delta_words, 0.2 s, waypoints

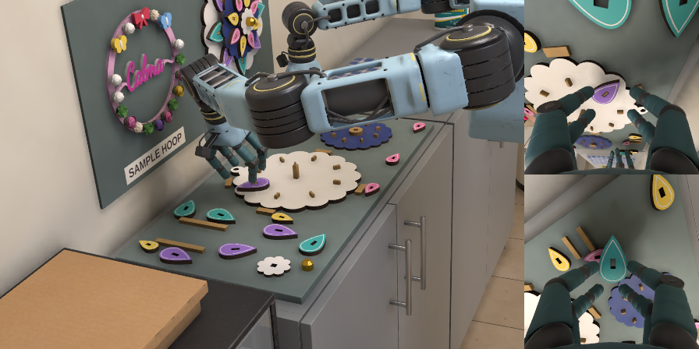R 38 688 1689, 0 100 0, 83 0 56, 35, tips 19 -23 131, 19 28 131, -19 18 130, -19 -20 130. L -97 677 1421, 22 95 23, -84 6 53, 46, tips 18 31 131, 19 -31 131, -19 -31 131, -19 31 131. Base. Camera 747, -4 44 90, 100 9 0

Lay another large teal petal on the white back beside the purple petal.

R left 2 near 84 cw 28 close 15t500503499i500494499m500500500r500500500 L left 38 up 1 near 21 tipaway 3 ccw 15 tipright 4 open 1t500500500i500500500m500500500r500500500 B500500500
